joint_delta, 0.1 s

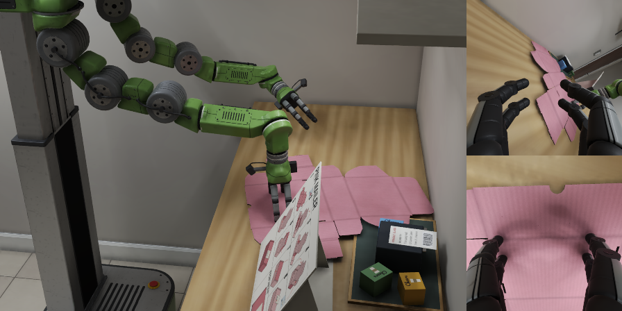R joints 0 40 27 19 32 -99 -73, 676 -186 880, 5 3 -100, -24 97 1, 126, tips 18 -74 147, 18 74 146, -18 74 147, -18 -74 147. L joints 24 25 30 22 101 -84 67, 714 224 962, 62 -73 -28, -34 -57 75, 49, tips 18 33 147, 18 -33 147, -18 -33 147, -18 33 147. Torso joints 768. Base. Camera 863 -1796 1931, -17 86 -48, 98 18 -3

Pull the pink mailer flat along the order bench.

R499515465498486532488500t500500500i500499500m500500500r500500500 L499506494497500502497501t500500500i500500500m500500500r500500500 B500500500
